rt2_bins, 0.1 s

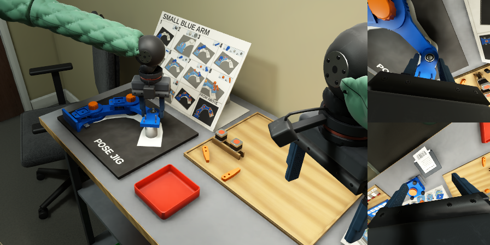R 526 -331 299, 0 0 -100, 32 95 0, 110. L 697 276 68, -1 0 -100, 66 -75 0, 47. Base. Camera 161 -435 663, 56 59 -58, 73 -68 1

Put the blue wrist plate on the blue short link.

0 128 128 128 128 128 128 0 128 128 130 128 128 128 131 128 128 128
